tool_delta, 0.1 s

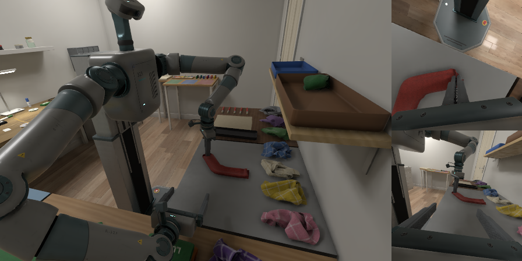R -53 523 500, 27 24 93, 96 1 -28, 125. L 35 600 874, -1 100 3, -26 -3 97, 3. Camera 1377, -2 46 89, 100 5 0

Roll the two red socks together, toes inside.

L500500500499500500499
